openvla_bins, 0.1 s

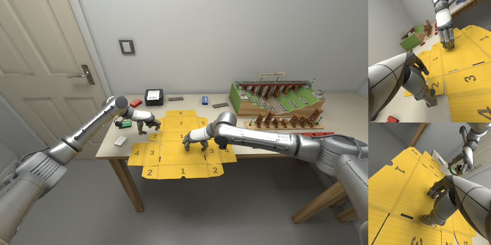R 57 132 775, -1 64 77, -99 -12 9, 59, tips 13 14 134, 25 89 136, 6 89 136, -11 89 131. L -174 50 817, 17 74 66, -93 34 -15, 28, tips 15 -20 122, 17 -81 123, 7 -47 80, -11 -44 71. Base. Camera 1480, 0 -75 -66

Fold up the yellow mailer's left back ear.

128 128 128 128 128 128 139 128 127 128 128 128 128 128 128 128 128 128 128 126 130 130 133 145 138 69 128 128 128 128 128 128 128 128 128 128 128 128 128 128 128
